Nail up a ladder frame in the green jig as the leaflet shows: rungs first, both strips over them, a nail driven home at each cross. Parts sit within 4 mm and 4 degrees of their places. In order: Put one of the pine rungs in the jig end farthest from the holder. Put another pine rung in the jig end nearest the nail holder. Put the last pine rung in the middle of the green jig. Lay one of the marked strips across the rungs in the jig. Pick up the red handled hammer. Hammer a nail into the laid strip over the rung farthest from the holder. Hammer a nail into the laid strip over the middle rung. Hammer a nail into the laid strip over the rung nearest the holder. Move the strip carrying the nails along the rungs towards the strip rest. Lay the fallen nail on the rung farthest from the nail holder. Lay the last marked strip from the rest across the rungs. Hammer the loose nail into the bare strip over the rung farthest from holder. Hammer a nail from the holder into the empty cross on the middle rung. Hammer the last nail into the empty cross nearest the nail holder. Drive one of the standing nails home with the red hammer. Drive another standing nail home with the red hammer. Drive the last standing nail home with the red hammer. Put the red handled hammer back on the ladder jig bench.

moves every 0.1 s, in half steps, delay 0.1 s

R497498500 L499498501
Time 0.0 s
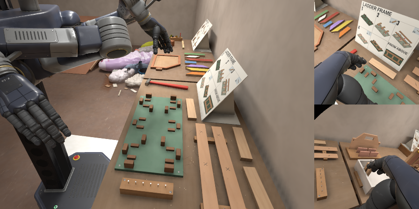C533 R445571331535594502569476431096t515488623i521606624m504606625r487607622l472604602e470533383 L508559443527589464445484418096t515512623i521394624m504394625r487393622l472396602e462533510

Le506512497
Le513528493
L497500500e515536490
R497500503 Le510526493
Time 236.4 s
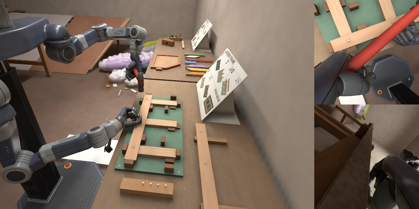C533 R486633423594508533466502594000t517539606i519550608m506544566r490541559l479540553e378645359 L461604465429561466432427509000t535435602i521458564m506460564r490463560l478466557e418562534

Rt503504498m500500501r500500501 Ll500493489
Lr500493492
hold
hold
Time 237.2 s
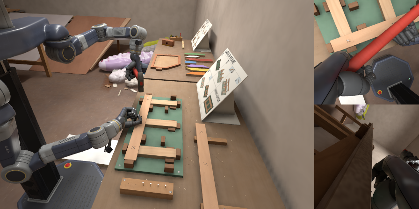C533 R486633423594508533466502594000t517539606i519550608m506544567r490541560l479540554e378645359 L461604465429561466432427509000t535435602i521458564m505460564r491463560l478466557e418562534

hold
Li500499497m500499498
hold
Lr499494491
hold
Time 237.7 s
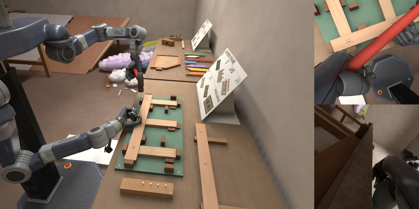C533 R486634423594508533467502594000t517539606i519550608m506544567r490542560l479540554e378645359 L461604465429561466432427509000t535435602i521458564m505460564r490463560l478466557e418562534

hold
R497516500496500499500 Lm501499498
R497518500491500495500 Ll499493490
R497518500489500495500 Li499499496
R497520500490500496500t501504498
R497522500490500496500
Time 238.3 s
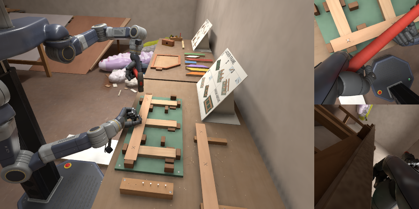C533 R486633423594506533467507594000t518539606i519551608m506544567r490541560l479540554e378645359 L461604465429561466432427509000t535435602i520458564m506460564r490463560l478466557e418562534

R497522500489500495500 Lr499493492
Li500499497m500499498
Ll500493490
Li501499496
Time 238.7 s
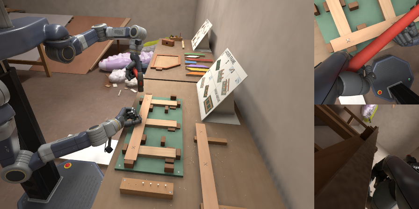C533 R486633423595505532468512594000t518539606i519551608m506544567r490542560l479540554e378645359 L461604465429561466432427509000t535435602i520458564m506460564r490463560l478466557e418562534

Lm499499498
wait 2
L505614489536500506500e552508475
L511730480574498518500e617524435
L505628486541500509500i500498497e567516462
L501400501467500485500m501498499e439484535
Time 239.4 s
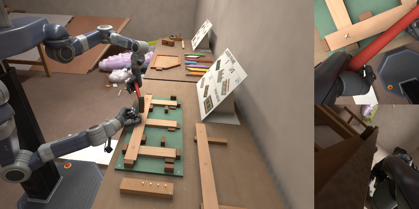C533 R486633423595505532468512594000t518539607i519550608m506544567r490542560l479540554e378645359 L461628464424563482438422488000t535435602i521459563m505460564r490463560l478466557e431565526

L490294513434500476500i500499498e395478558
Rt500505497i501495497r500500499 L490358510453502483500e431492534
Rt500506497m500501499l500500499 L499454504m500499498
Ri501494496m500501498r499501498l500501499
